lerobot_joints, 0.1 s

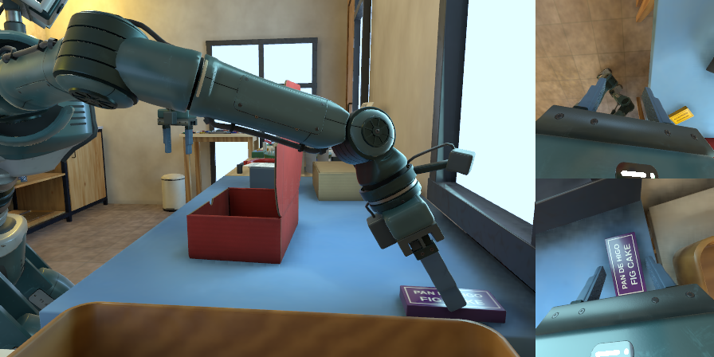R joints 103 68 -125 61 -88 45 28, 550 -636 33, 43 -26 -87, -52 -85 0, 70. L joints 122 59 -118 119 -76 84 -81, 388 255 125, -1 1 -100, 70 -72 -2, 64. Torso joints 346. Base. Camera 172 -997 250, 37 91 -17, 93 -38 -1
{"right_j1.pos": 102.5, "right_j2.pos": 67.6, "right_j3.pos": -124.8, "right_j4.pos": 60.7, "right_j5.pos": -88.1, "right_j6.pos": 44.9, "right_j7.pos": 28.1, "right_grip.pos": 63, "left_j1.pos": 122.4, "left_j2.pos": 58.9, "left_j3.pos": -118.2, "left_j4.pos": 118.8, "left_j5.pos": -75.6, "left_j6.pos": 83.6, "left_j7.pos": -81.0, "left_grip.pos": 58, "t1.pos": 346.0, "forward.pos": 0.0, "left.pos": 0.0, "turn_left.pos": 0.0}

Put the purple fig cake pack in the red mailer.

{"right_j1.pos": 100.4, "right_j2.pos": 67.0, "right_j3.pos": -124.7, "right_j4.pos": 59.8, "right_j5.pos": -87.5, "right_j6.pos": 43.1, "right_j7.pos": 28.2, "right_grip.pos": 63, "left_j1.pos": 122.4, "left_j2.pos": 58.9, "left_j3.pos": -118.2, "left_j4.pos": 118.8, "left_j5.pos": -75.6, "left_j6.pos": 83.6, "left_j7.pos": -81.0, "left_grip.pos": 58, "t1.pos": 346.1, "forward.pos": 0.0, "left.pos": 0.0, "turn_left.pos": 0.0}
